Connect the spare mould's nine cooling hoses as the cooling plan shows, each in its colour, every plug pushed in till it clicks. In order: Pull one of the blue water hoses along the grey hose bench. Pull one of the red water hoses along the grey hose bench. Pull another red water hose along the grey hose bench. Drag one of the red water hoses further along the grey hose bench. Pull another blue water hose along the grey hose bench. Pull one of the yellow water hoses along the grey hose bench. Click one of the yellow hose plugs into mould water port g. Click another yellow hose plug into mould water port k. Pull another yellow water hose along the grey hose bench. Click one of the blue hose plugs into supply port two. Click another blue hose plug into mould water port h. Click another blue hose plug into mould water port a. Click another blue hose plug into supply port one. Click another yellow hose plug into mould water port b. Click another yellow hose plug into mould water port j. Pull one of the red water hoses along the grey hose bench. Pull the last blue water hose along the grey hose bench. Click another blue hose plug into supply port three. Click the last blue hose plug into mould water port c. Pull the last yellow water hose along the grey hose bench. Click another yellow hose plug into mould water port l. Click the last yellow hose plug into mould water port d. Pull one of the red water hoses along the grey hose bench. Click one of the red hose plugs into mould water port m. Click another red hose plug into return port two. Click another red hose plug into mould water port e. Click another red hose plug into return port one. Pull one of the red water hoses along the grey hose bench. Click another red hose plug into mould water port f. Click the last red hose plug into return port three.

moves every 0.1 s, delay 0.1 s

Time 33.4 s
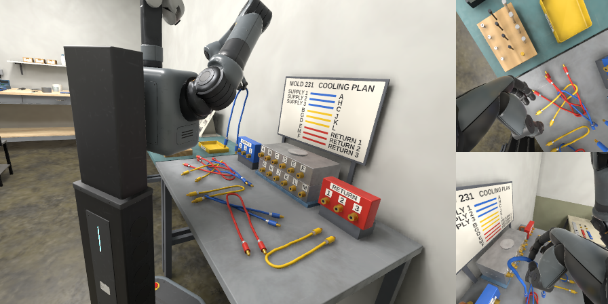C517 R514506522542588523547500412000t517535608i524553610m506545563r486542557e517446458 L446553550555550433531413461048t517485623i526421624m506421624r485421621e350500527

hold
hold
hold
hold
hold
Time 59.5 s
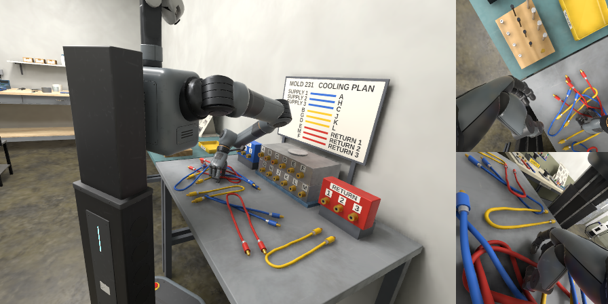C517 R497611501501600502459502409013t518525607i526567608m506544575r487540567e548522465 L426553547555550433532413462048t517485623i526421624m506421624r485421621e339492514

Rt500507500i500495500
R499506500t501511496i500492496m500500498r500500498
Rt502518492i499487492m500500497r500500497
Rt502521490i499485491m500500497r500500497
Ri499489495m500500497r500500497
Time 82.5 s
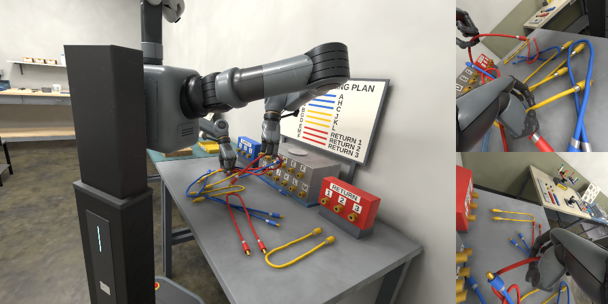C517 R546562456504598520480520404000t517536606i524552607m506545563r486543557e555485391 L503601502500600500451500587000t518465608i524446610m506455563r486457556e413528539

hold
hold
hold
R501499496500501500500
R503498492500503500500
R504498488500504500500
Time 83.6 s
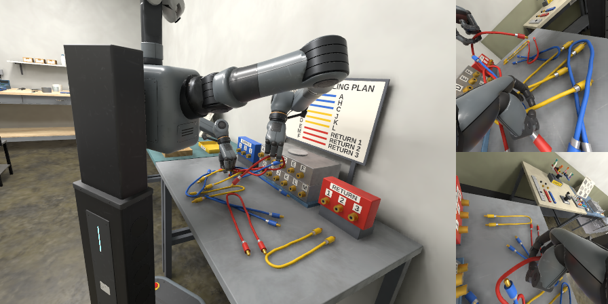C517 R549561447506598519469520407000t517536606i524552607m506545563r486543557e549483381 L503601502500600500451500587000t518465608i524446610m506455563r486457556e413528539

R505497483500506500500
R505497484500506500500
R505498484500506500500
R505498485500505500500e488501488
R504498487499504500500
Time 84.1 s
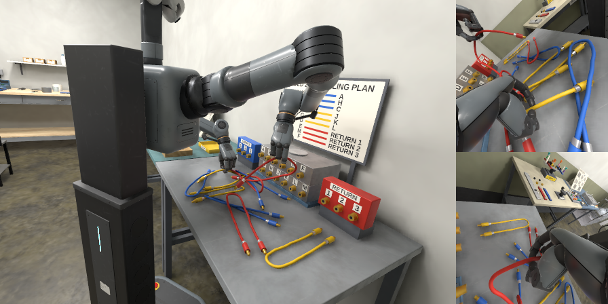C517 R553560438508598519459520411000t517536606i524552607m506545563r486543557e541481373 L503601502500600500451500587000t518465608i524446610m506455563r486457556e412528539

R503498491499503500500
R502499495500502500500
hold
hold
hold
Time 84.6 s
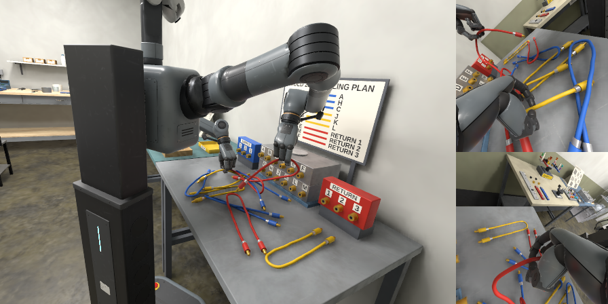C517 R555560435509598518456520413000t517536606i524552607m506545563r486543557e540481371 L503601502500600500451500587000t518465608i525446610m506455563r486457556e413528539

hold
hold
hold
hold
hold
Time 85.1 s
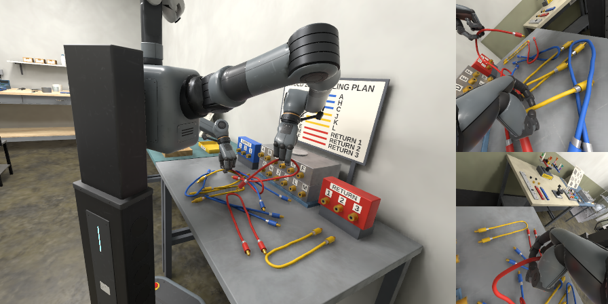C517 R555560435509598518456520413000t517536606i524552607m506545563r486543557e540481372 L503601502500600500451500587000t518465608i525446610m506455563r486457556e413528539

hold
hold
hold
hold
hold
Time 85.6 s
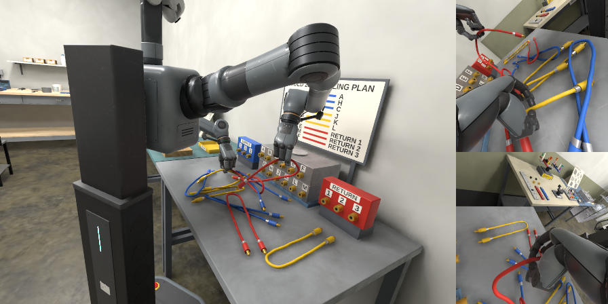C517 R555560435509598518456520413000t517536606i524552607m506545563r486543557e540481372 L503601502500600500451500587000t518465608i525446610m506455563r486457556e413528539

hold
R500498498500501500500 L497499503
R501497495500502499500 L494499507
R502495492501503499500 L491499511
R502494490501504499500 L489500514
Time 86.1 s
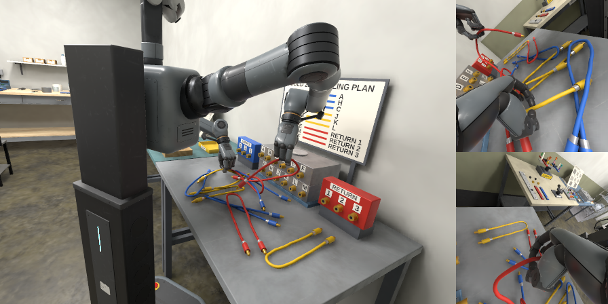C517 R555559434510598518454521413000t517536606i524552607m506545563r486543557e538481370 L501601504500600500451500587000t518466608i525446610m506455563r486457556e410527540

R502494490501504499500 L488499515
R502494490501504500500 L488499515
R503494489501504500500 L489499515
R503494489501504499500 L489499515
R503494489501504499500 L488499515
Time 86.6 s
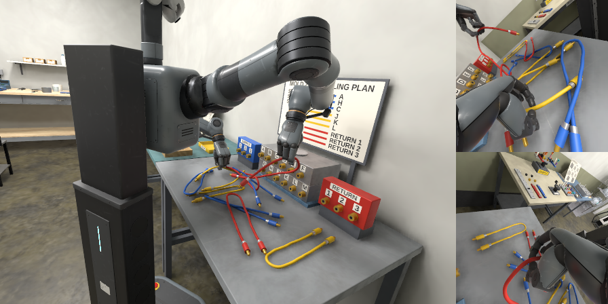C517 R557556428512597519448523417000t517536606i524552607m506545563r486543557e531480365 L495601512500600500451500587000t518466608i525446610m506455563r486457556e403527541

R502494490501504499500 L488499515
R502494490500504499500 L488499514
R502494490500504500500 L489499514
R502495492501503500500 L491500512
R502497495t504514493i499487491 L494500508
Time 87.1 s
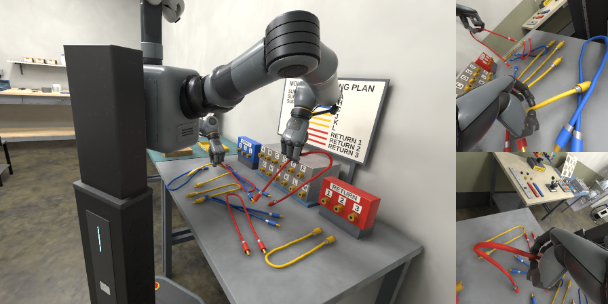C517 R559553423514597520443524422000t515542604i524547606m506545563r486543557e525480362 L488601520500600500451500587000t518465608i524446610m506455563r486457556e397526542

R501499497t506515492i499486490 L497499505
Rt506513494i499487491 L499499502
Rt506514494i499487491
Rt507514493i499487490
R500499500500501500500
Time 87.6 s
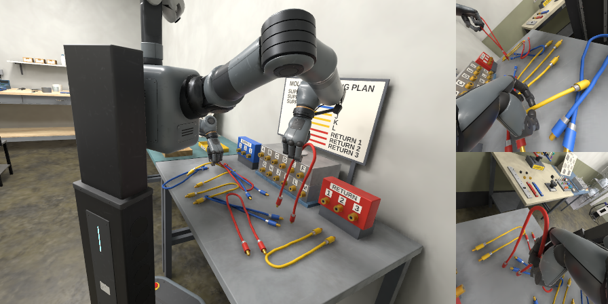C517 R559553422515597520442525422000t513547603i524542605m506545563r486543557e525480361 L487601521500600500451500587000t518465608i524446610m506455563r486457556e396526542

Rt507513493e501504499
hold
hold
hold
hold
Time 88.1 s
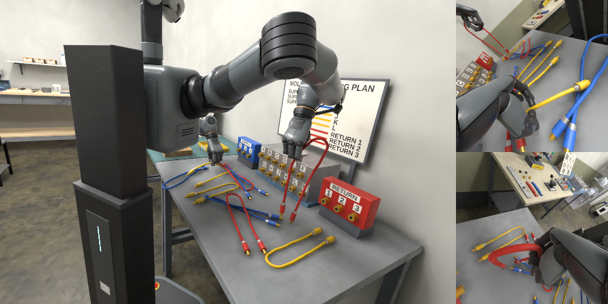C517 R560552422515597520442525423000t513548603i524542604m506545563r486543557e525481361 L487601521500600500451500587000t518465608i524446610m506455563r486457556e396526542

hold
hold
hold
Rt507512493
hold
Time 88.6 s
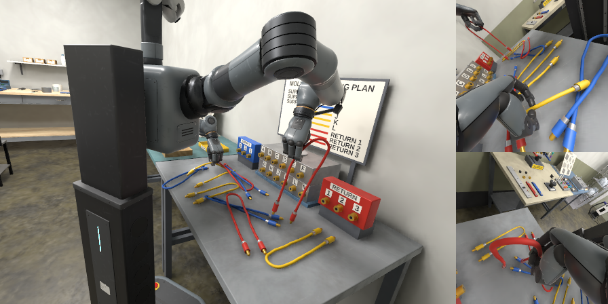C517 R560552422515597520442525423000t513549603i524542604m506545563r486543557e525481361 L487601521500600500451500587000t518466608i524446610m506455563r486457556e396526542

hold
hold
hold
hold
hold
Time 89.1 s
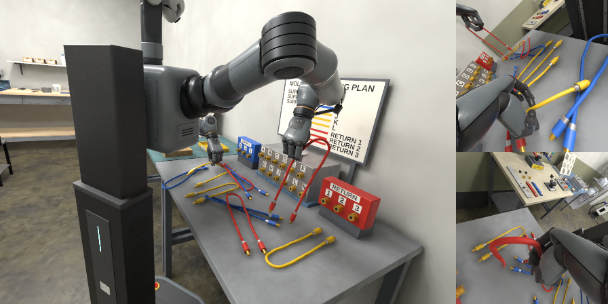C517 R560552422515597520442525423000t513549603i524542604m506545563r486543557e525481361 L487601521500600500451500587000t518466608i524446610m506455563r486457556e396526542

hold
hold
hold
hold
hold
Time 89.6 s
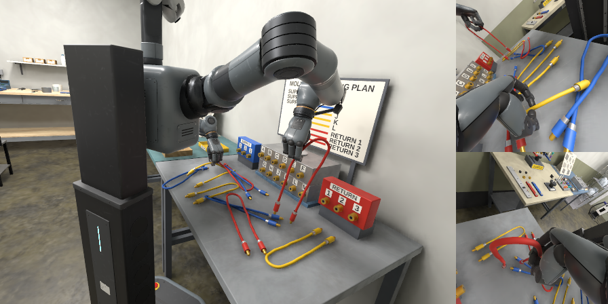C517 R560552422515597520442525423000t513549603i524542604m506545563r486543557e525481361 L487601521500600500451500587000t518466608i524446610m506455563r486457556e396526542

hold
hold
hold
hold
hold
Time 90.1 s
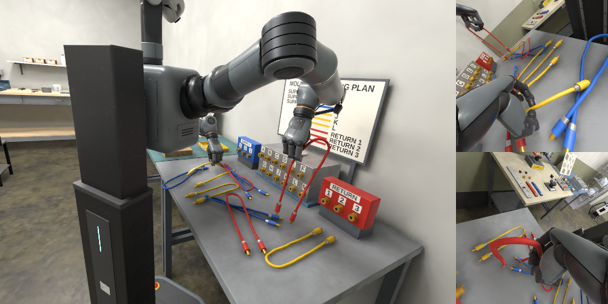C517 R560552422515597520442525423000t513549603i524542604m506545563r486543557e525481361 L487601521500600500451500587000t518466608i524446610m506455563r486457556e396526542

hold
hold
Lt503480488
hold
hold
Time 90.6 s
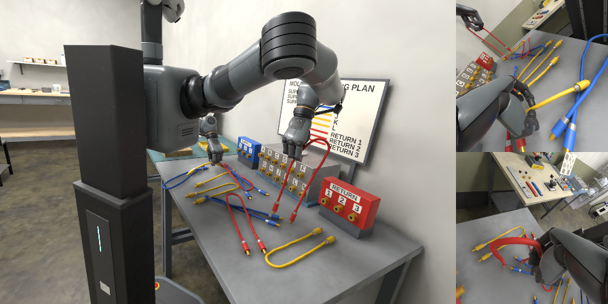C517 R560552422515597520442525423000t513549603i524542604m506545563r486543557e525481361 L487601521500600500451500587000t518466608i524447610m506455563r486457556e396526542

hold
hold
hold
hold
hold
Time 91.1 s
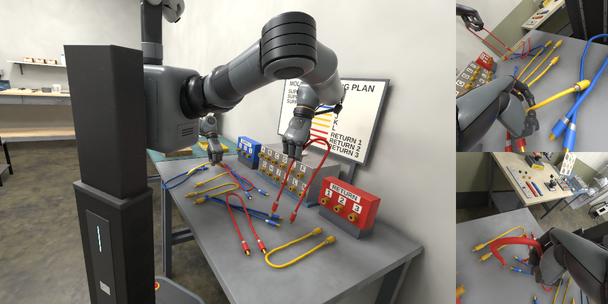C517 R560552422515597520442525423000t513549603i524542604m506545563r486543557e525481361 L487601521500600500451500587000t518466608i524447610m506455563r486457556e396526542

hold
hold
hold
hold
hold
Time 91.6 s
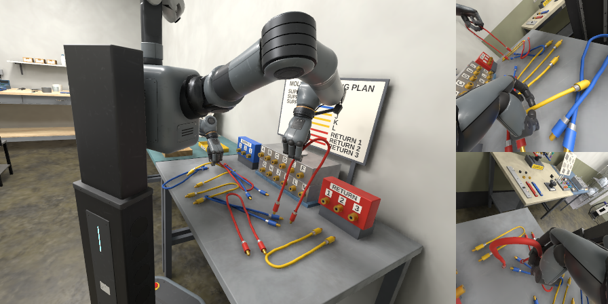C517 R560552422515597520442525423000t513549603i524542604m506545563r486543557e525481361 L487601521500600500451500587000t518466608i524447610m506455563r486457556e396526542

hold
hold
hold
hold
hold
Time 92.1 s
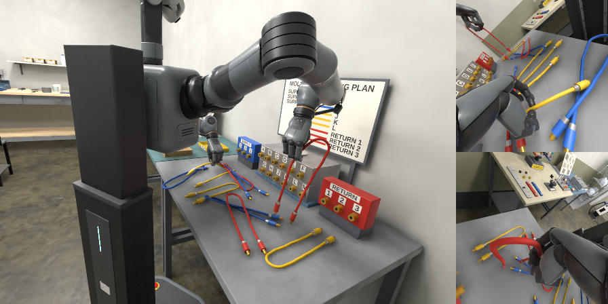C517 R560552422515597520442525423000t513549603i524542604m506545563r486543557e525481361 L487601521500600500451500587000t518466608i524447610m506455563r486457556e396526542

hold
hold
hold
hold
hold
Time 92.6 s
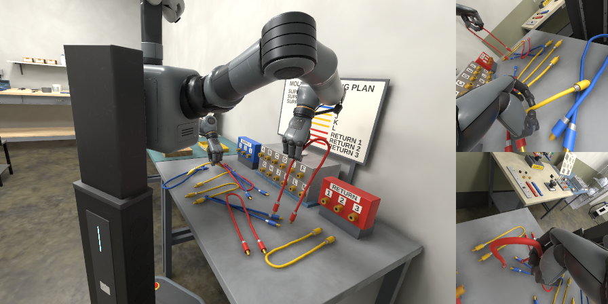C517 R560552422515597520442525423000t513549603i524542604m506545563r486543557e525481361 L487601521500600500451500587000t518466608i524447610m506455563r486457556e396526542

hold
hold
hold
hold
hold
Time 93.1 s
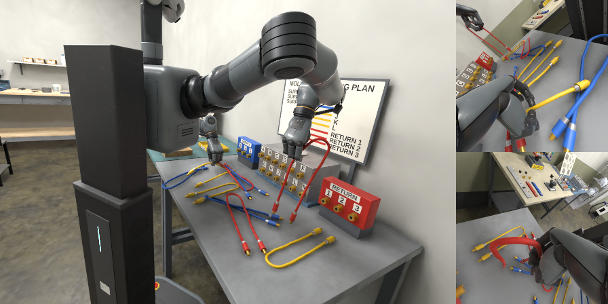C517 R560552422515597520442525423000t513549603i524542604m506545563r486543557e525481361 L487601521500600500451500587000t518466608i524447610m506455563r486457556e396526542

hold
hold
hold
hold
R499500500t506510495i499492493m500500501r500499501
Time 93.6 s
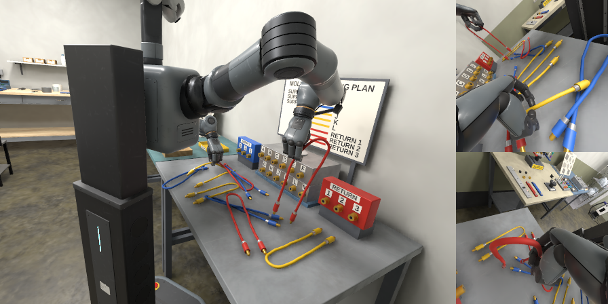C517 R560552422515597520442525423000t513549603i524542604m506545563r486543557e525481361 L487601521500600500451500587000t518466608i524447610m506455563r486457556e396526542

Rt504500499i500501499m500499505r500498504
R500500500t504490503i501512504m500499507r500498507
Rt503487504i501514504m500497509r500500507
Ri501514504m500500509r500500506
Rt504491503i501514504m500501508r500499504
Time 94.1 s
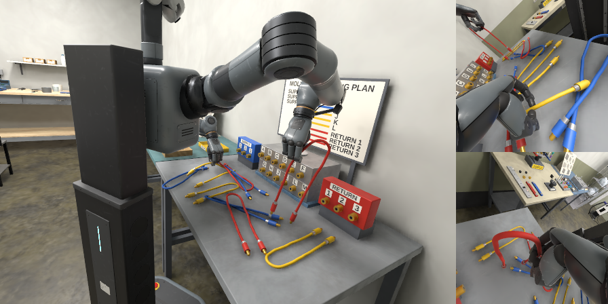C517 R560553422515597520442525423000t514541606i524551607m506543572r487541564e525481361 L487601521500600500451500587000t518466608i524447610m506455563r486457556e396526542

Ri501508502m500502505
hold
hold
Ri500499500m500499499
R500496500
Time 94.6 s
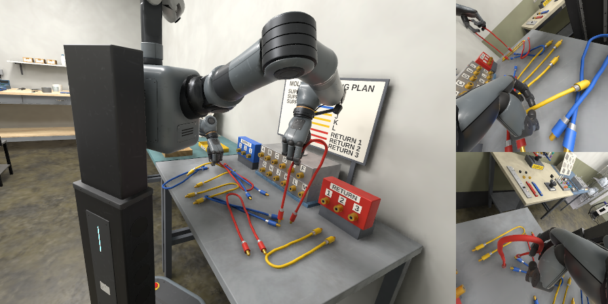C517 R560553422515597520442525423001t517536607i525562610m506545578r487540567e525481361 L487601521500600500451500587000t518466608i524447610m506455563r486457556e396526542

R501489499500501500500i500498499m500499498
R501483499500503500500i500498499m500499498
R501480499500503500500i500497499m500500498
R502477499500503500500e499505498
R503477499500504500500i500497500e501510497
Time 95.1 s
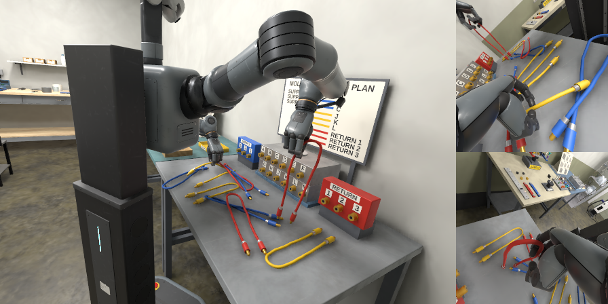C517 R560545421516597520439525425000t517535607i525559609m506544576r487540567e523481360 L487601521500600500451500587000t518466608i524447610m506455563r486457556e396526542

R503477498500504500500e502509498
R503477498500504500500i500499500e502504500
R502479499500503500500e500497501
R501483499499503500500e499492502
R501489500e499493501
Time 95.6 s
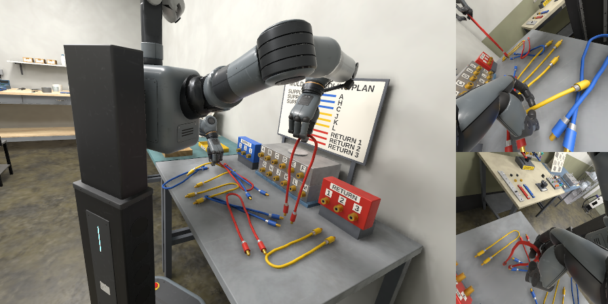C517 R562532421517597519434525429000t517536607i525557609m506544575r487540567e524482360 L487601521500600500451500587000t518466608i524447610m506455563r486457556e396526542

R500495500
hold
hold
R500500500
hold
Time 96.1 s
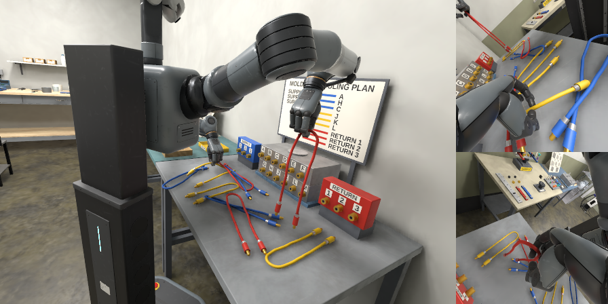C517 R562531421517597518433525430000t517536607i525557609m506544575r487540567e524481360 L487601521500600500451500587000t518466608i524447610m506455563r486457556e396526542

Ri500500499
hold
hold
hold
hold
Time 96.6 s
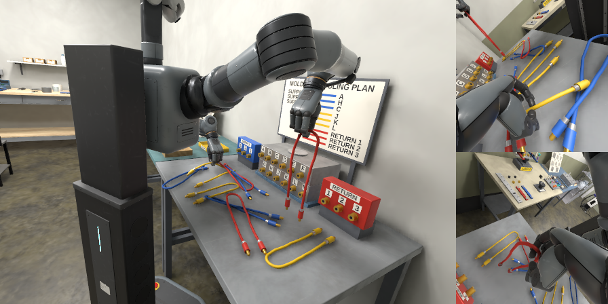C517 R562531421517597518433525430000t517536607i525557608m506544575r487540567e524481360 L487601521500600500451500587000t518466608i524447610m506455563r486457556e396526542

hold
hold
hold
Ri500499500
hold
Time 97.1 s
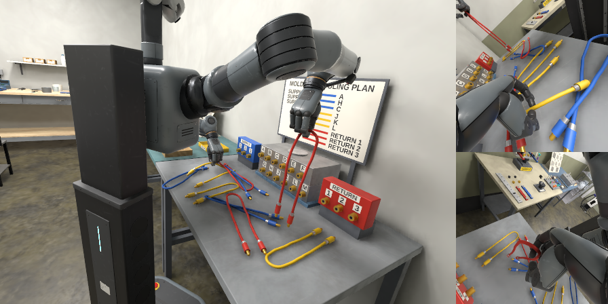C517 R562531421517597518433525430000t517536607i525557608m506544575r487540567e524481360 L487601521500600500451500587000t518466608i524447610m506455563r486457556e396526542

hold
hold
hold
hold
hold
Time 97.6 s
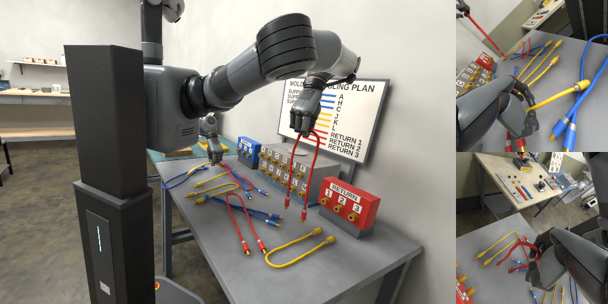C517 R562531421517597518433525430000t517536607i525557609m506544575r487540567e524481360 L487601521500600500451500587000t518466608i524447610m506455563r486457556e396526542

hold
Ri500500501
hold
hold
hold
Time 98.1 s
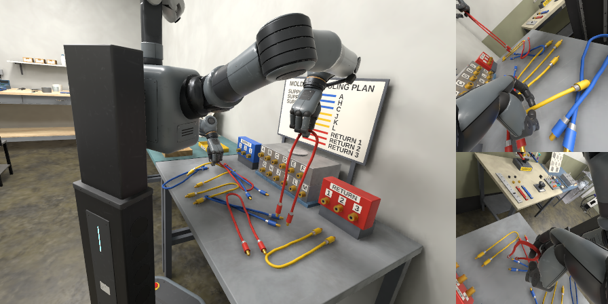C517 R562531421517597518433525430000t517536607i525557610m506544575r487540567e524481360 L487601521500600500451500587000t518466608i524447610m506455563r486457556e396526542

Ri500500499
hold
hold
hold
Ri500499499
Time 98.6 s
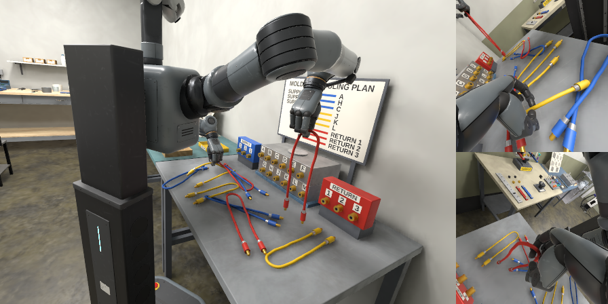C517 R562531421517597518433525430000t517536607i525557609m506544575r487540567e524481360 L487601521500600500451500587000t518466608i524447610m506455563r486457556e396526542

hold
hold
hold
hold
hold
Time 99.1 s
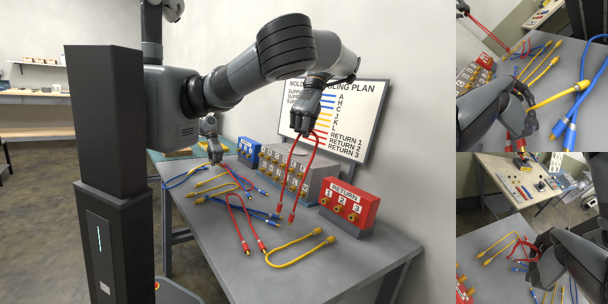C517 R562531421517597518433525430000t517536607i525557609m506544575r487540567e524481360 L487601521500600500451500587000t518466608i524447610m506455563r486457556e396526542

hold
hold
hold
Ri500499500
hold
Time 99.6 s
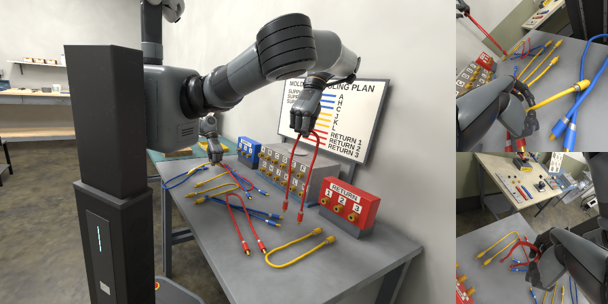C517 R562531421517597518433525430000t517536607i525557609m506544575r487540567e524481360 L487601521500600500451500587000t518466608i524447610m506455563r486457556e396526542

hold
hold
hold
Ri500501500
hold
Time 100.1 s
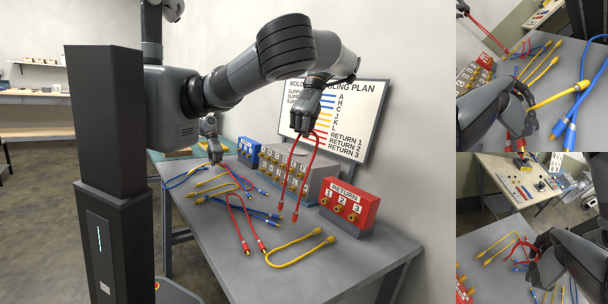C517 R562531421517597518433525430000t517536607i525556609m506544575r487540567e524481360 L487601521500600500451500587000t518466608i524447610m506455563r486457556e396526542

hold
hold
Ri500499500
hold
hold
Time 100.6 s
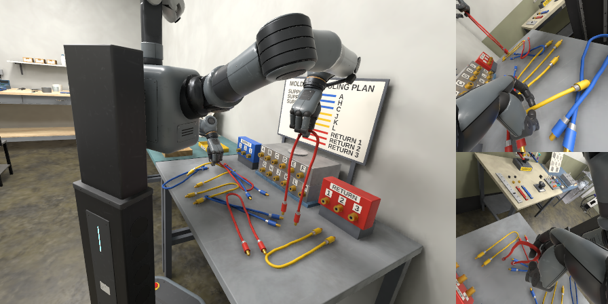C517 R562531421517597518433525430000t517536607i525557609m506544575r487540567e524481360 L487601521500600500451500587000t518466608i524447610m506455563r486457556e396526542

hold
hold
hold
hold
hold
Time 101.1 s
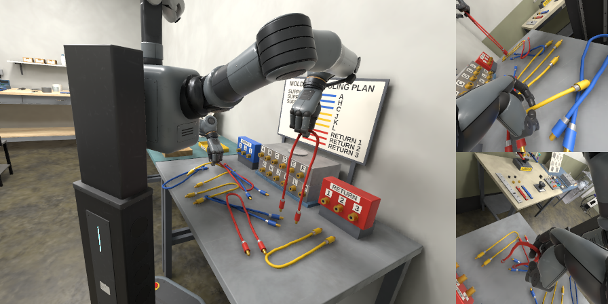C517 R562531421517597518433525430000t517536607i525557609m506544575r487540567e524481360 L487601521500600500451500587000t518466608i524447610m506455563r486457556e396526542

hold
Ri500499499
hold
hold
hold
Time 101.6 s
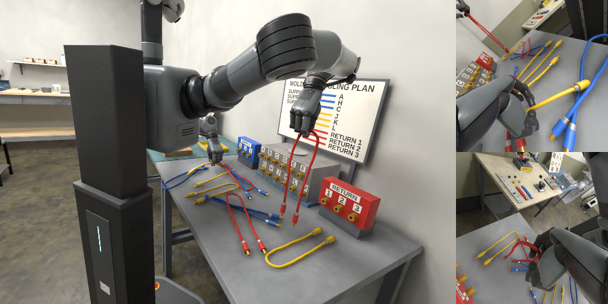C517 R562531421517597518433525430000t517536607i525557609m506544575r487540567e524481360 L487601521500600500451500587000t518466608i524447610m506455563r486457556e396526542

hold
hold
hold
hold
hold
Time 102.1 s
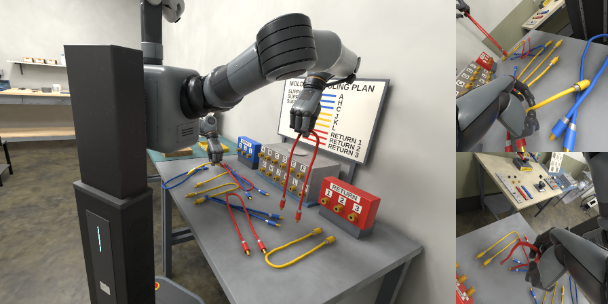C517 R562531421517597518433525430000t517536607i525556609m506544575r487540567e524481360 L487601521500600500451500587000t518466608i524447610m506455563r486457556e396526542

Ri500501500
hold
hold
Ri500499500
hold
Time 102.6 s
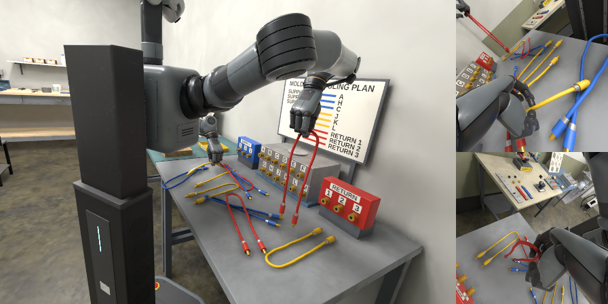C517 R562531421517597518433525430000t517536607i525558609m506544575r487540567e524481360 L487601521500600500451500587000t518466608i524447610m506455563r486457556e396526542

hold
hold
hold
hold
hold
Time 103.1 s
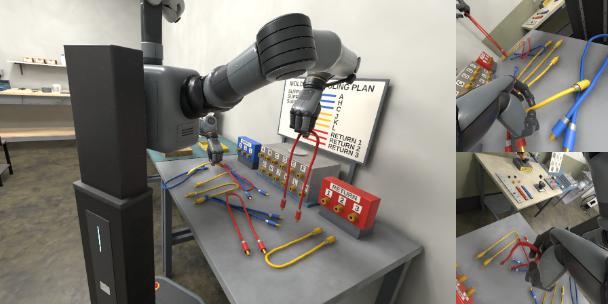C517 R562531421517597518433525430000t517536607i525557609m506544575r487540567e524481360 L487601521500600500451500587000t518466608i524447610m506455563r486457556e396526542

Ri500499500
Rt500504500i500495500
hold
Rt500504500i500494499
Rt500504500i500495498
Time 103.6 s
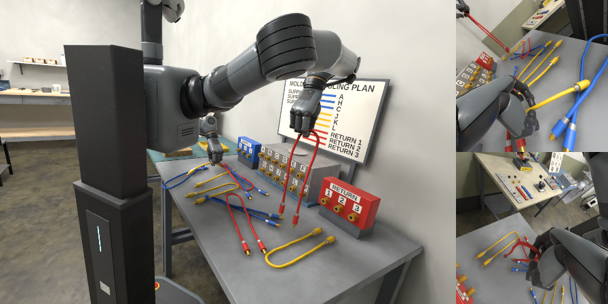C517 R562531421517597518433525430000t517539607i524553609m506544575r487540567e524481360 L487601521500600500451500587000t518466608i524447610m506455563r486457556e396526542

Ri500495498
R501499500500501501500t500504500i500495499e501495503
R502499501499502502500t500504500e504492506
R503499502497502503500t501505499e508491508
R504499503496502505500t501506499
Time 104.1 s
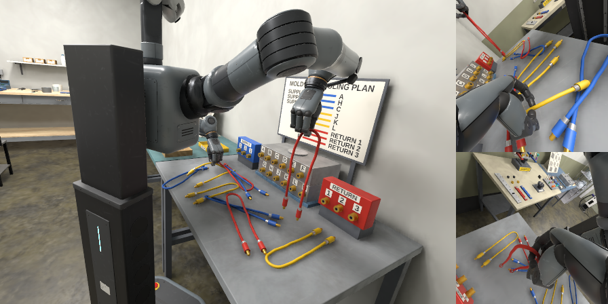C517 R563531421515597516431522431000t516540609i524550610m506544575r487540567e525478362 L487601521500600500451500587000t518466608i524447610m506455563r486457556e396526542

R506499503496503506500t501504497i499495496m500500499r500500499
R508499504495504507500t502511493i499489491m500500497r500500497e517491515
R509499504493505508500t504518488i499483486e518483521
R509498505492505509500t505521486i499481483m500500497r500500497e517479525
R509499505493505509500t506519488i499482485m500500497r500500497e514478527
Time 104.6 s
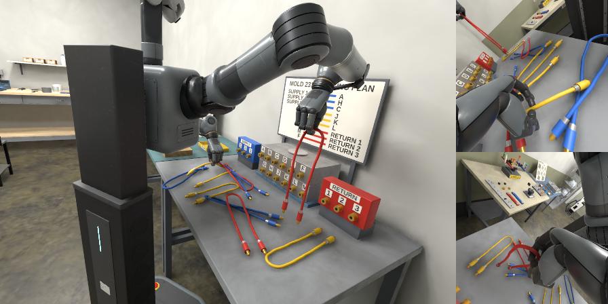C517 R567530423503600504424505435000t515544607i524548608m506544573r487540564e534472372 L487601521500600500451500587000t518466608i524447610m506455563r486457556e396526542

R507502504493505509500m500500497r500500497e512480528
R501508501492506510500t507514492i499487490m500500497r500500497e512486526
R493515496492506510500m500500497r500500497e509490521
R483521491495504507500m500500497e499490510
R474525487498502503500i499488490m500500497r500501497
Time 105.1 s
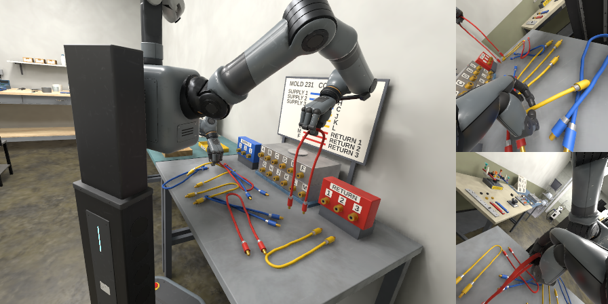C517 R566535423485598490419482444000t513550604i524543605m506544568r487540560e538464384 L487601521500600500451500587000t518466608i524447610m506455563r486457556e396526542

R469526484500501500500t507513492m500500497
R468525484m500500497
R469525485501500499500m500501498r500501499
R470526485501500498500
R470526485501500498500t507512493r500502499
